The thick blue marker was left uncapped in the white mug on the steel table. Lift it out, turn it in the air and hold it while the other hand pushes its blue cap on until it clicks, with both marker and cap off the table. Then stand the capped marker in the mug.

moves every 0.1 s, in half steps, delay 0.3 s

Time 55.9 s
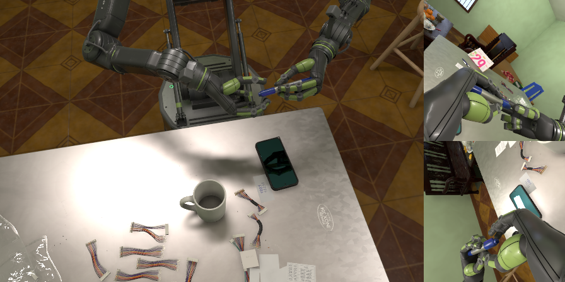C560 R522684387598495518516572432029t515523624i523567625m506567625r490540565l479539559e415696439 L535684392406513468468501595004t515461623i525443626m505442625r490457556l478458551e604701495

Rt500500501i500501500m500501500r500500501l500500501
hold
Rm500502501
hold
Rt500507499i500496500m500496500
Rm500495500
Rt500506500i500496500m500495500
Rt500503500i500496500m500495500
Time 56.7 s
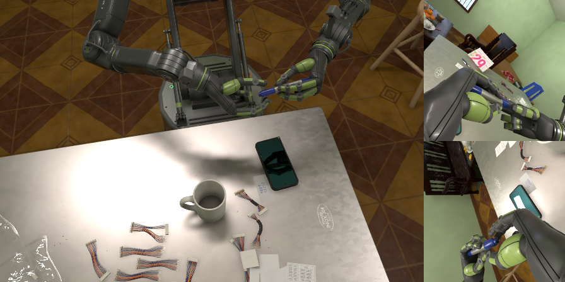C560 R522684387598495518516572432027t515526625i524567625m506568625r490540566l478539560e415696439 L535684392406513468468501595004t515461623i525443626m505442625r490457556l478458551e604701495

Rt500503500i500496500m500495500
Rt500504500i500496500m500495500
Rt500504500i500496500m500499500
Rt500499500i500496500
Rt500503499i500499500m500497499
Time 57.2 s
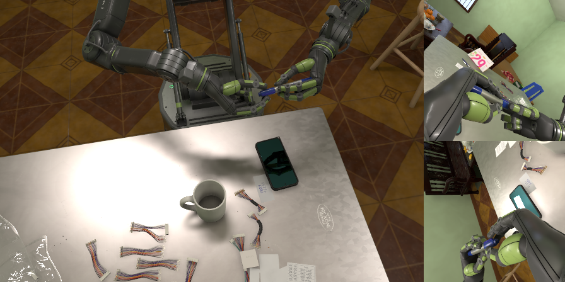C560 R522684387598495518516572432011t515534624i524560625m506560626r490540566l478539560e415696439 L535683392406513468468501595004t515461623i525443626m505442625r490457556l478458551e604701495

Rt500507498i499498499m500495498r500500498l500500499
Rt501509498m500495498r500500497l501500497
hold
Ri500497499r500500497l501501497
R496498502m500495498r500500497
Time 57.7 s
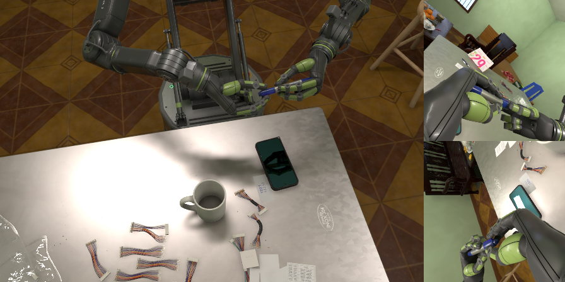C560 R522684387598495518516572432009t515535624i524559625m506559626r490540565l479539558e415696439 L535683392406513468468501595004t515461623i525443626m505442625r490457556l478458551e604701495

Ri499496499r500500497l500500498
R494498501r500500497l500500498
R494498501t500508497l500500498
R494498499r500501497l500501498
Rt500509497i500496498m499494498l500501498
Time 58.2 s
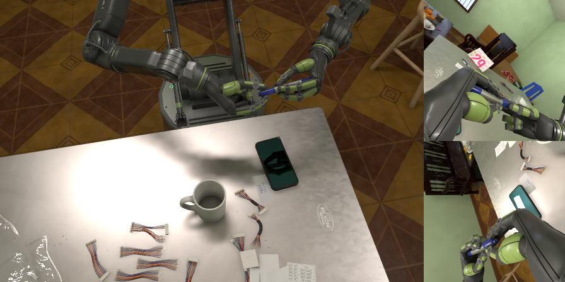C560 R522684387598495518516572432009t516535625i523559625m507559626r490540560l479540555e415696439 L534684392406513468468501595004t515461623i525443626m505442625r490457556l478458551e604701495

Rt500510497i500495498l500501498
Rr499501499
Rt501510497l500501499
Rr500501499
Lt501491497i498506498m500506498
R498498502 Lt500497499i499502499m500502499
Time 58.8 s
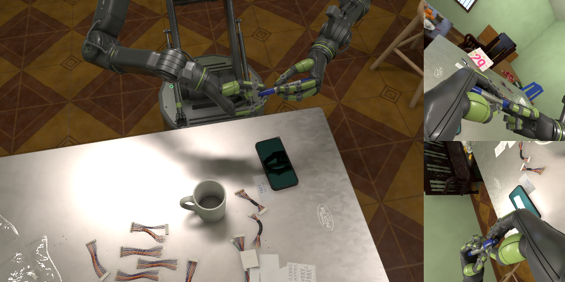C560 R522684386598495518516572432008t515535624i524559625m506559626r490542556l478542551e415696439 L534684392406513468468501595004t515461624i525443626m505442626r490457556l478458551e604701495

R502496502r500501499 Lt500501500i500499500m500499500
Lt500503500i500497500m500497500
R500498504 Lt500505500i500495500m500495500
Lt500519500i501484499m500483499r500500503l501502502
R498498502 Lt500516500i499484499m501484499r500501504l500501503
Li499490500m501491500r500502507l501502506
Lt500504500r500501504l500501504
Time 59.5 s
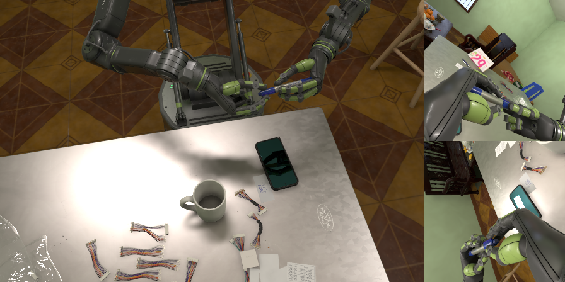C560 R522684387598495518516572432008t515535624i524559625m506559626r490543556l478542551e415696439 L535684392406513468468501595019t515469624i525435626m505434626r490458556l478458551e604701495

Li499501500r500500504
R498498502 L500496502r500500502l500500502
R488498499 L508496505r500500502
R476500495 L517496506r500500502
R457500491 L533494512l500500501
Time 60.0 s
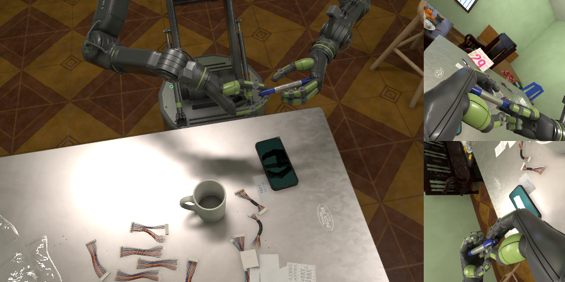C560 R522684387598495518516572432008t515535624i524559625m506559626r490543556l478542551e415696439 L535683392406513468468501595040t515481624i524426625m506425626r490459564l478460557e604701495

R443502486498500502500 L547492515r500501501
R444500480493496507500 L556492518l501500501
R452498477489494513500 L560492519
R469492472484492518500 L559492516
R479490470481490524500 L551494516
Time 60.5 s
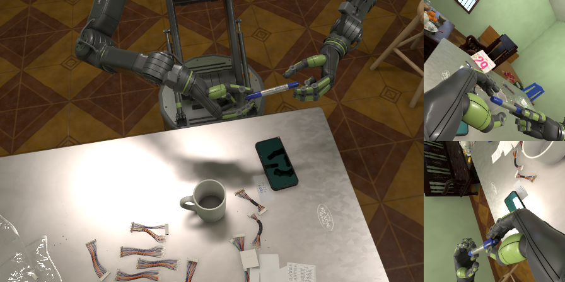C560 R511685383598498519515571431008t515535624i524559625m506558626r490543556l478542551e408696441 L545683395406513468468501595040t515481624i523426625m506425626r490460566l478461559e609697501

R485488468479488528500 L533494512
R485488468477488528500 L521496506
R485488470477488528500
R485490470477490528500 L500496502498500500500
R485488468477490528500
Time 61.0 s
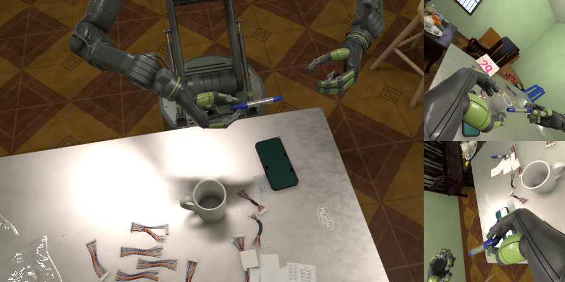C560 R504684375593524527507560420008t515535624i524558625m506558626r490543556l478542551e411686436 L557682397406513468468501595040t515481624i523426625m506425626r490460566l479460559e611697507

R487488470477488528500
R487488470477488528500
R487490470477490528500
R487488470477490528500
R487488470477490528500
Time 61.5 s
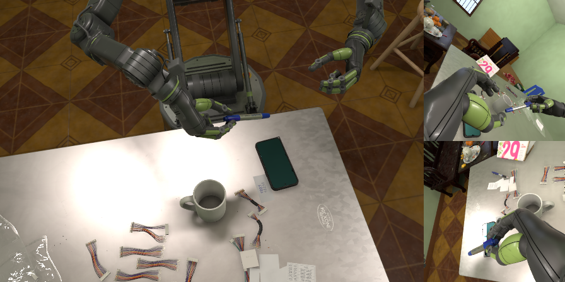C560 R500682367580553528503544410008t515535624i524558625m506558626r490543556l478542551e417674432 L557681397406513468468502595040t515481624i523426625m506425626r490460566l479460559e611697507

R487490472477488528500
R487488472477488528500
R487488470477490528500
R489490473477490528500
R487492472477490526500
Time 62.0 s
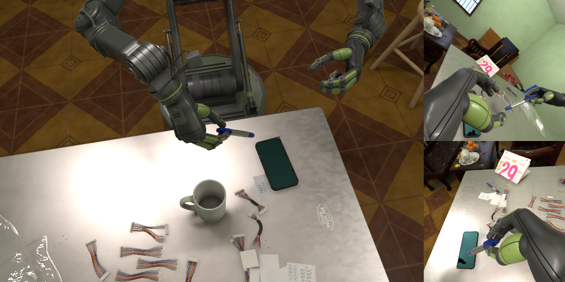C560 R496681358559577523504526403008t515535624i524558625m506558626r490543556l478542551e424664430 L557681397406513468468502595040t515481624i523426625m506425626r490460566l479460559e611697507

R487492472477488526500
R487490472477488528500
R489492475477490528500
R489492475477490528500
R487492472477488528500
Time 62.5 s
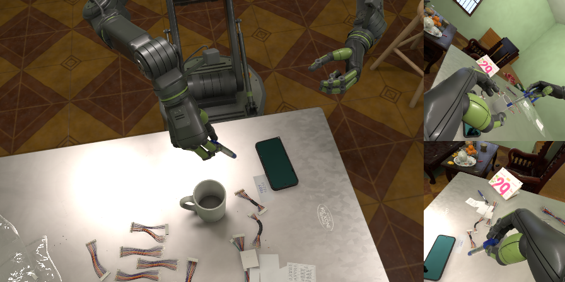C560 R492680349534593510510507401008t515535624i524558625m506558626r490543556l478542551e432656430 L557681397406513468468502595040t515481624i523426625m506425626r490460566l479460559e611697507

R487492474479488526500
R488494477479490524500
R492494483484494518500
R493496489491496511500
R494498497495498506500
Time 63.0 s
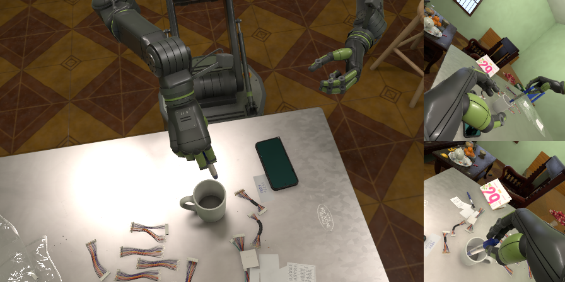C560 R488678341509599494521492402008t515535624i524558625m506558626r490543556l478542551e438652430 L557681397406513468468502595040t515481624i523426625m506425626r490460566l479460559e611697507

hold
hold
R498498502
hold
hold
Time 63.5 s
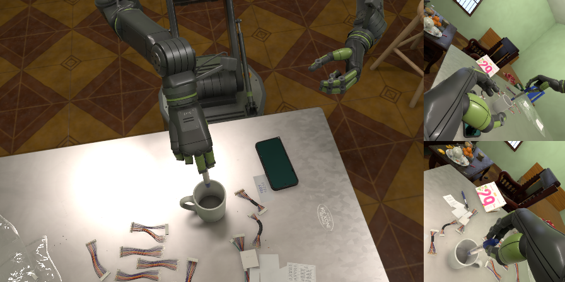C560 R487678340503599489523489403008t515535624i524558625m506558626r490543556l478542551e439652430 L557681397406513468468502595040t515481624i523426625m506425626r490460566l479460559e611697507

hold
R500510502502500502500
R502526500504500504500t502508498i499496499
R504548500506500505500t502507498i499497499m500495498r499500501
R502566502t501506498m500496498l501499501
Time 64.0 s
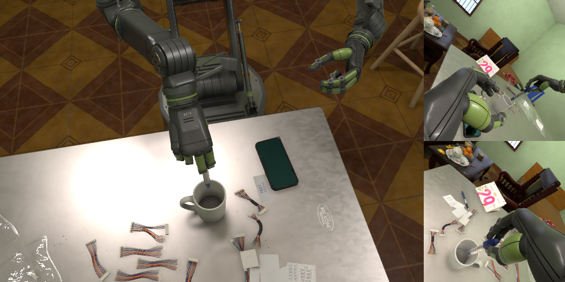C560 R487679339503599490523490403008t515535624i524558625m506558626r490543556l478542551e440652430 L557681397406513468468502595040t515481624i523426625m506425626r490460566l479460559e611697507

R498578502502500502500r500500502 L498498502
R494578501t500506498m500497498l501499502
R498566504t500506499i499498500r500499502
R498550504t500505499
R498532502m500498499l500500501
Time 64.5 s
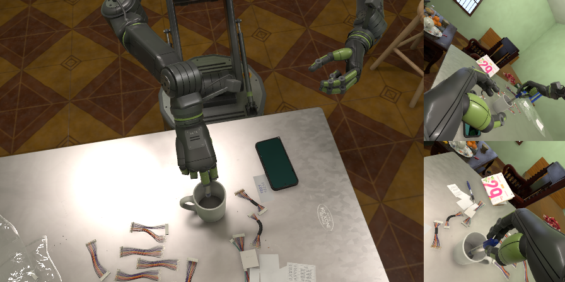C560 R488697339500600493523493403009t516534624i524558625m506558625r490543558l479541552e441660430 L557681397406513468468502595040t515481624i523426625m506425626r490460566l479460559e611697507

R500520502i500498499r500500501
R498512504
R498506504
Rl501499501
Rt499505499
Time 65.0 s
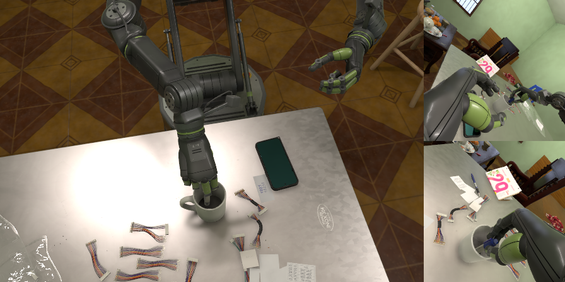C560 R488706339500600493523493403009t516534625i523559625m507558625r490542560l478541554e439665430 L558681397406513468468502595040t515481624i523426625m506425626r490460566l479460559e611697507

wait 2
Rt500502499i500499500m500499500
Rt501500500i500499500m500499500
Rt500498500i500502500m500502500
R498502502t500498500
Ri500502500m500502500
Rr500500501l500500501
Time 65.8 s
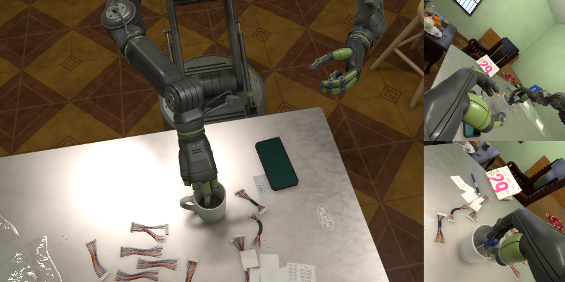C560 R488706339500600493523493403011t516533625i524559625m507559625r490542560l479540555e439665430 L557681397406513468468502595040t515481624i523426625m506425626r490460566l479460559e611697507

Rt500495500i500505500m500506500r500500502l500500502
Ri500505500l500499503
Rr500500502
Rt499498500i500502500r500500502l501499502
Rr500500502l500500502
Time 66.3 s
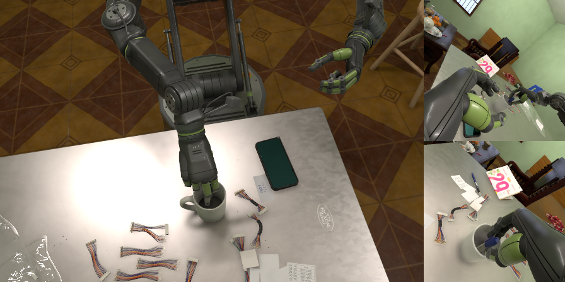C560 R488707339500600493523493403021t516529625i524564625m507565625r490542562l478540556e439665430 L557681397406513468468502595040t515481624i523426625m506425626r490460566l479460559e611697507

Rr500500502
hold
Rr500499501
Rr500499501
hold
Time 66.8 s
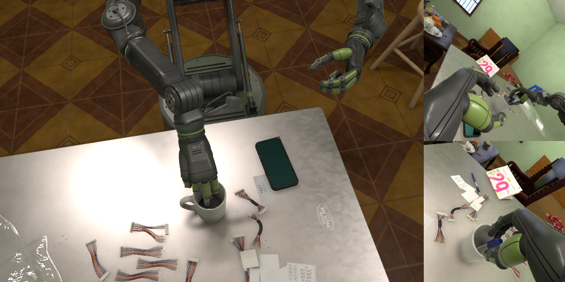C560 R488707339500600493523493403025t515527625i524566625m507566625r490541565l478539559e439665430 L557681397406513468468502595040t515481624i523426625m506425626r490460566l479460559e611697507

hold
hold
hold
hold
R496498504
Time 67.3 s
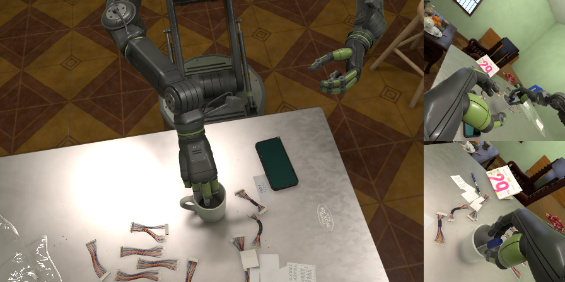C560 R488707339500600493523493403025t515527625i524566625m507566625r490540566l478539559e439665430 L557681397406513468468502595040t515481624i523426625m506425626r490460566l479460559e611697507

hold
hold
R498498502
Rt500495500i500505500m500505500
R498492502
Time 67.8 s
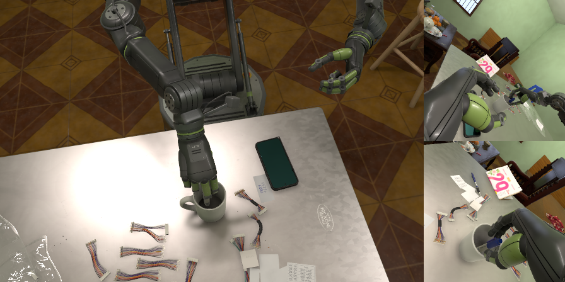C560 R488707339500600493523493403025t515527625i524566625m507566625r490540566l478539559e439665430 L557681397406513468468502595040t515481624i523426625m506425626r490460566l479460559e611697507

R498482502
R498468504
R497456506
R497442512
R496426518
R493418523e486468502
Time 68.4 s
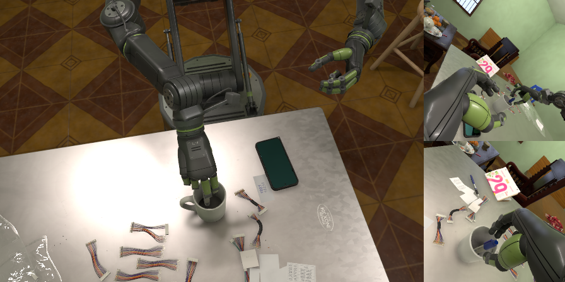C560 R488701340500600493523493403034t515522625i524571625m507571625r490540566l478539559e439662430 L557681397406513468468502595040t515481624i523426625m506425626r490460566l479460559e611697507

R491418525e488472503
R494436521e492472503
R494458515e498480502
R495480508
R498494504
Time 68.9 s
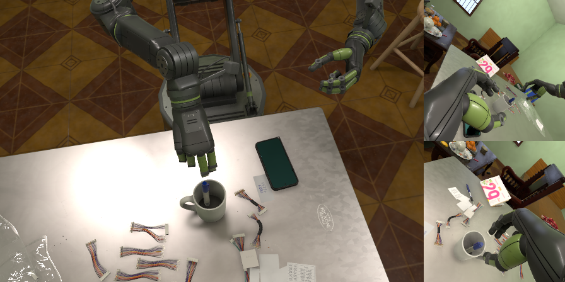C560 R487683344500600493523493403034t515522625i524571625m507571625r490540566l478539559e435655430 L557681397406513468468502595040t515481624i523426625m506425626r490460566l479460559e611697507

hold
hold
hold
hold
hold
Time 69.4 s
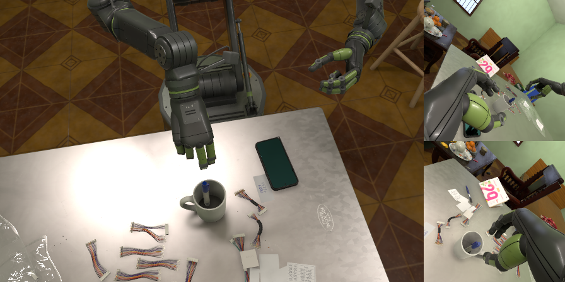C560 R487679346500600493523493403034t515522625i524571625m507571625r490540566l478539559e435653430 L557681397406513468468502595040t515481624i523426625m506425626r490460566l479460559e611697507

hold
hold
hold
hold
hold
